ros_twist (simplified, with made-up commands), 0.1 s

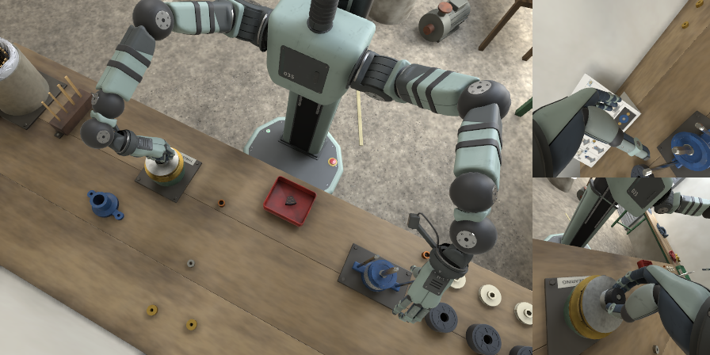R 519 -242 111, -1 0 -100, -60 80 1, 23, tips 12 21 104, 20 55 105, 5 58 106, -8 36 47. L 566 448 244, -1 1 -100, -100 0 1, 81, tips 13 10 103, 18 -89 104, 3 -89 105, -11 -90 102. Base. Camera 766 198 994, -35 -16 -92, -47 88 3

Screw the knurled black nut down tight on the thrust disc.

right_twist: {linear: {x: 0.000, y: 0.000, z: 0.000}, angular: {x: 0.00, y: 0.01, z: -0.94}}
right_gripper: {position: 0.007}
right_thumb: {thumb_x: 0.016, thumb_y: 0.088, thumb_z: -0.062}
right_index: {index_x: -0.011, index_y: -0.056, index_z: -0.020}
right_middle: {middle_x: -0.010, middle_y: -0.043, middle_z: -0.022}
right_ring: {ring_x: 0.000, ring_y: 0.000, ring_z: 0.000}
left_twist: {linear: {x: 0.000, y: 0.000, z: 0.000}, angular: {x: 0.00, y: 0.00, z: 0.00}}
left_gripper: {position: 0.081}
left_thumb: {thumb_x: 0.000, thumb_y: 0.000, thumb_z: 0.000}
left_index: {index_x: 0.000, index_y: 0.000, index_z: 0.000}
left_middle: {middle_x: 0.000, middle_y: 0.000, middle_z: 0.000}
left_ring: {ring_x: 0.000, ring_y: 0.000, ring_z: 0.000}
cmd_vel: {linear: {x: 0.000, y: 0.000}, angular: {z: 0.00}}
